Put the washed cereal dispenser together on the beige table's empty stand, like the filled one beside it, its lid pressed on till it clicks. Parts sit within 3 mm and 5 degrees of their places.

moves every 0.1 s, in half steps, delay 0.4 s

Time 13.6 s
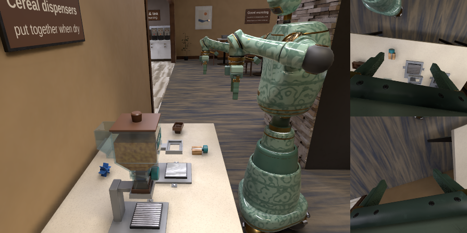C522 R560582691500600500481500402110e630542703 L563569491500600501482501402110e614526440

hold
R504504500500502500500
R512512499500506502500
R526530499500514504500
R542550499500522504500 L502498500
R554564500500524504500
R556570498500524504500
R544560499502522504500
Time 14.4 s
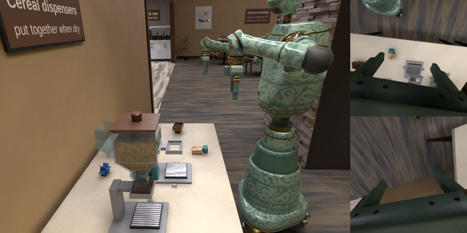C522 R561583691499600501478500402110e631543703 L563569491500600501482501402110e614526440

R528542499500516504500
R514522498500508502500
R506510499
hold
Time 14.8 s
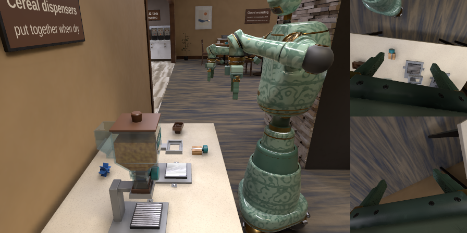C522 R572597691496600502462500408110e643545707 L563569491500600501482501402110e614526440

hold
hold
B501502502
B505506507
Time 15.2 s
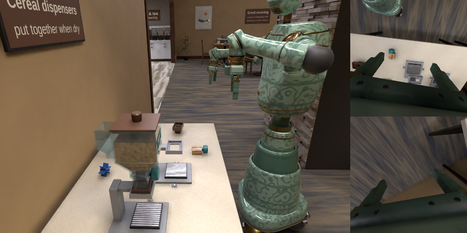C522 R575601691495600503457500410110e647545707 L563569491500600501482501402110e614526440

B510513515
B514520523
B518526530
B522531536
B525536541
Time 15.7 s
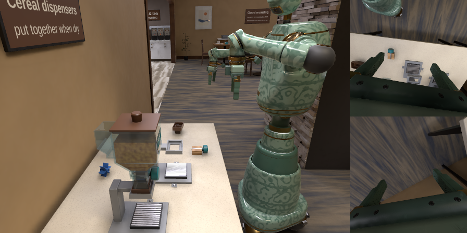C522 R573601690495600502458500409110e645545706 L563569489500600501483501401110e614526438

B527540546
B528542548
B529544550
B530544550
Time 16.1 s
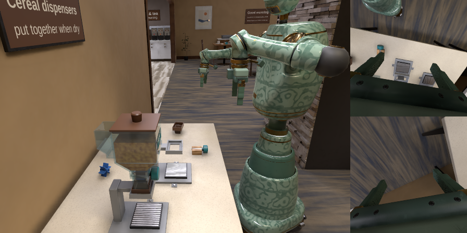C522 R551601670495600502467500406110e626545696 L561569470500600501493501400110e616526426

B530544551
B528541548
B527539545
B524535540
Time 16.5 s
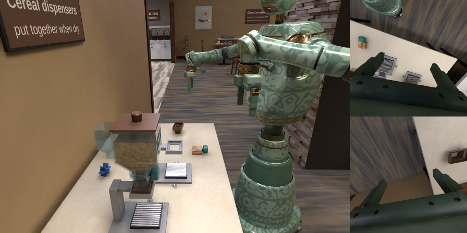C522 R524601638495600501480500402110e595545675 L562569441500600501507501400110e623526406

B521530534
B517524527
B513517521
B508511513
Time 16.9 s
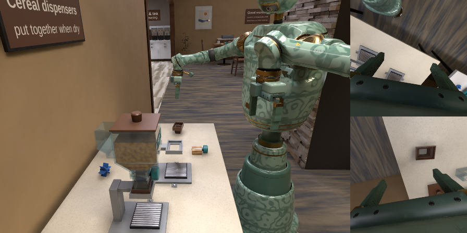C522 R502601603495600501494500400110e566545649 L567569413500600501520501402110e632526387

B503505506
hold
hold
hold
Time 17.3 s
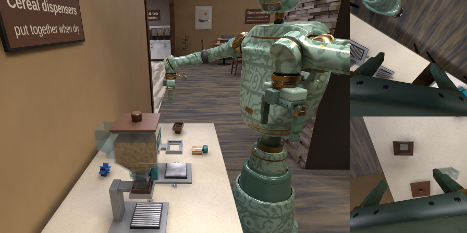C522 R493601585495600500501500400110e551545632 L570569399500600501527501404110e638525376

hold
hold
hold
hold
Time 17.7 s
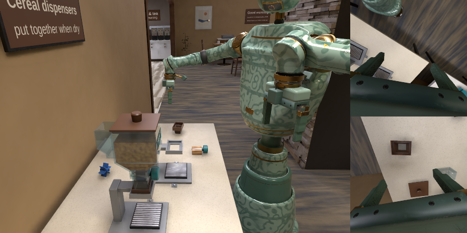C522 R492601583494600500502500400110e549545629 L571569398500600501528501404110e639526375

R500504500 L500504500
R500518500e496510502 L500518500e500514500
R500536500e494524505 L500536500e500528498
R500552500e493536505 L500550500e500536498
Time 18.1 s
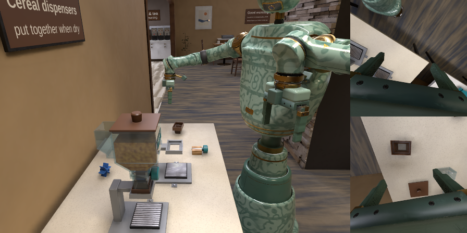C522 R492601582494600500502500400110e549545629 L571569398500600501528501404110e639526375

R500554500e494540503 L500554498e502532498
R502554500e494540503 L500554500e502530500
R502544500e494538505 L502546502500500500500e502526500
R500530500e496532504 L502530502e502518500
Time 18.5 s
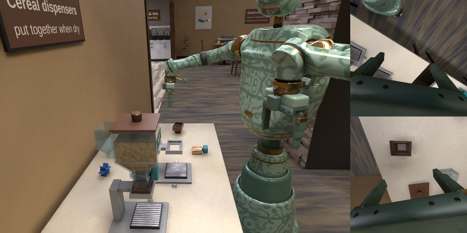C522 R492607582495600500502500400110e549547630 L571575398500600501528501404110e639528375

R500512500e498516504 Le502502502
hold
hold
hold
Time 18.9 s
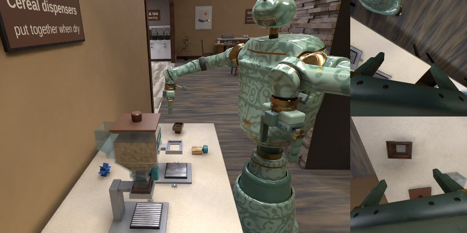C522 R492618582495600500502500400110e548556631 L571585398500600501528501404110e640535375

hold
R506508503500504500500
R515518506500510502500
R530540513500516504500
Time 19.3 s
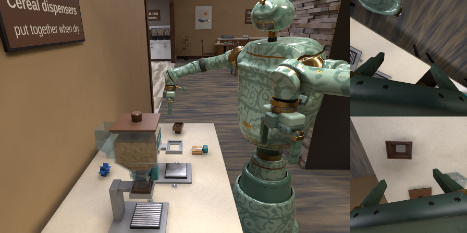C522 R492618582494600500502500400110e548558631 L571586398500600501528501404110e640535375

R542558519500522504500
R549570523500524504500
R545568521500522504500
R534554514500516504500
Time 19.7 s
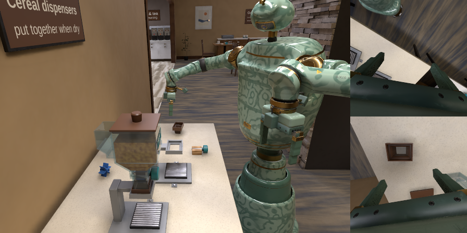C522 R493621583493600500497500400110e549557632 L571586398500600501528501404110e640535375

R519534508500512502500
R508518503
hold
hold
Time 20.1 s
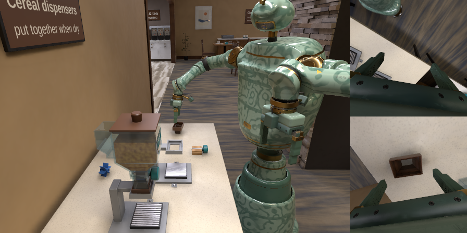C522 R503635588491600502481500402110e554556635 L571586398500600501528501404110e640535375

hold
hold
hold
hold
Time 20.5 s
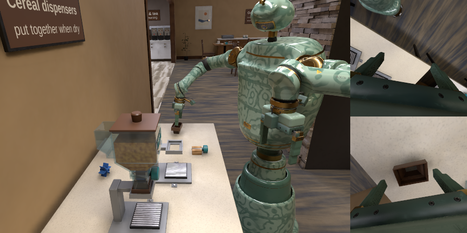C522 R504638588490600502478500403110e555557636 L571586398500600501528501404110e640535375

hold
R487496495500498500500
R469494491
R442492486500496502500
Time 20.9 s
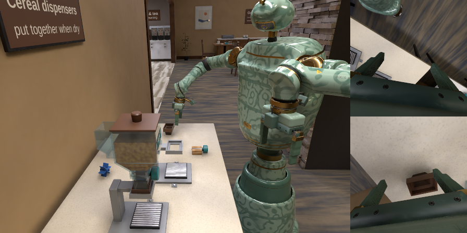C522 R504638588490600502478500403110e555557636 L571586398500600501528501404110e640535375

R426492482500494502500
R438500485500494500500
R458508489500496500500
hold
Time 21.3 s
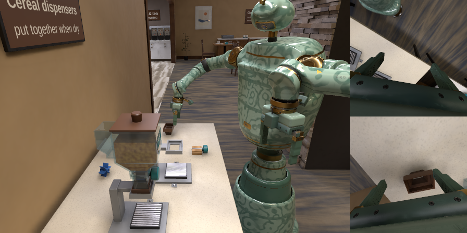C522 R501638587490600502479500402110e554558635 L571586398500600501528501404110e640535375

R496502498
hold
R500500500
R500502500
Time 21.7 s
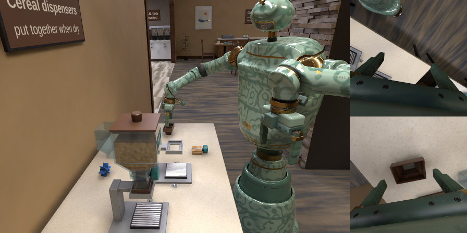C522 R489638584490600502482500402110e548566629 L571586398500600501528501404110e640535375

R502514502
R502530502
R502538500
R500534500
R502522500
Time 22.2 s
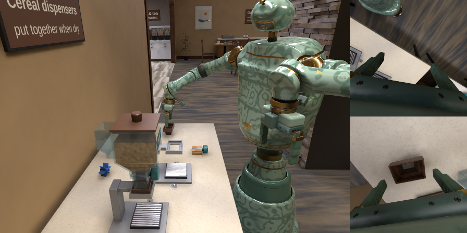C522 R488638584490599502482500402110e547566628 L571586398500600501528501404110e640535375

hold
hold
hold
hold
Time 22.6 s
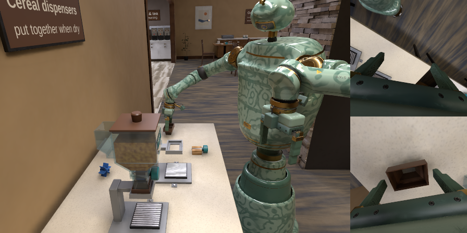C522 R488646584490599502482500402110e547569627 L571586398500600501528501404110e640535375

hold
R500498500500500500469
hold
hold
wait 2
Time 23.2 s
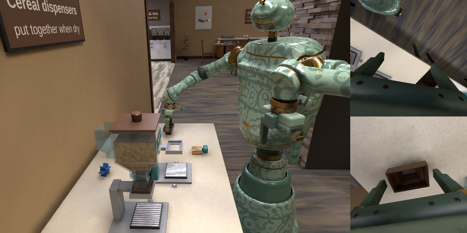C522 R488646584490599502482500402110e547570627 L571586398500600501528501404110e640535375

hold
R500482498500500500490
R501464492
R504444465
R507432435500498500500
R506428413500496500500
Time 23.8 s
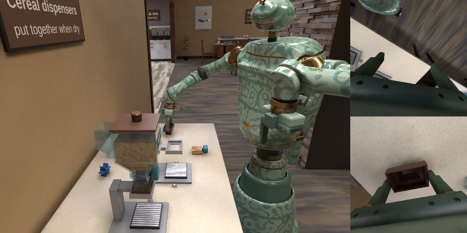C522 R488646584490599502482500402085e547570626 L571586398500600501528501404110e640535375

R507434405500496500500
R511440400500496500500
R511442400500496500500
R511442398
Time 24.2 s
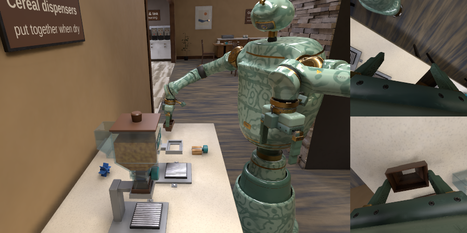C522 R489638579490599502482500402085e545568626 L571586398500600501528501404110e640535375

R508444396498496498500
R510446396
R510448396500496500500
R510450396
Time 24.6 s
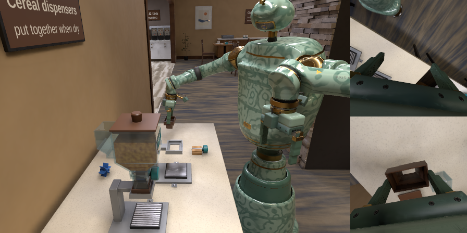C522 R491623557489599502486500401085e536569617 L571586398500600501528501404110e640535375

R510452394500496500500
R510454392
R510456392498496500500e467476401
R512460390e474478398
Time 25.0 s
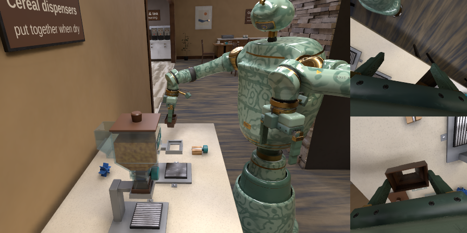C522 R493613538490599501487500401085e524567601 L571586398500600501528501404110e640535375

R511464388498496500500e482476393
R511472388e490476392
R511482388500496500500e502486391
R512506394498496500500
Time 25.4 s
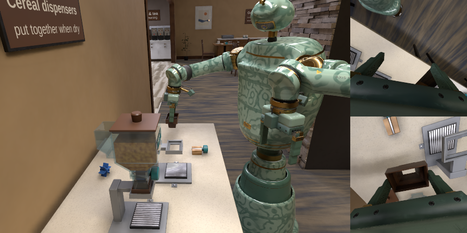C522 R495602513490599502490501400085e515561582 L571586398500600501528501404110e640535375

R509530406498496502500
R506544443498496502500
R501540476
R500526496
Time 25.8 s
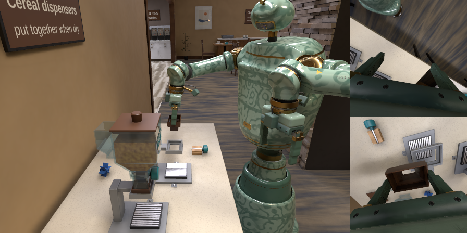C522 R497597492490599501492501400085e513556559 L571586398500600501528501404110e640535375

hold
hold
hold
R492510501500502498500
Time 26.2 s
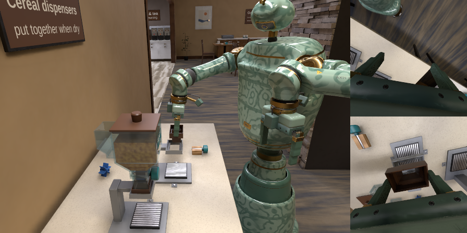C522 R499602476489599501495501400085e517560546 L571586398500600501528501404110e640535375

R484522500500504496500
R488538499
R494550501
R500548500
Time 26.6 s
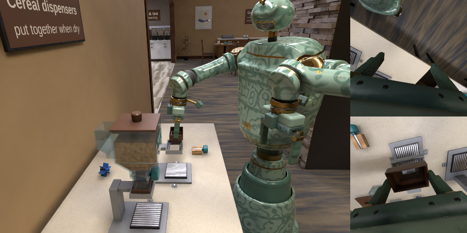C522 R499605476489599501495500400085e517561546 L571586398500600501528501404110e640535375

R500540500
R502528500
R500518502e508518501
R502508502
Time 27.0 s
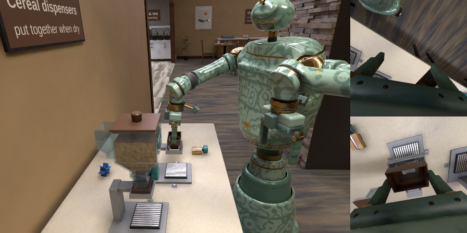C522 R497612476491600501493500400085e518566545 L571586398500600501528501404110e640535375

hold
R502504500
hold
R500504500500500500516
